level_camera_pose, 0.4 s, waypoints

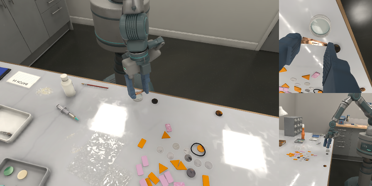R 29 501 464, 16 98 -15, 86 -6 50, 43. Camera 563, 1 75 67, 100 -2 0
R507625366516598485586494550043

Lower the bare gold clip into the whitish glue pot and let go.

R504627367513598483592495539040
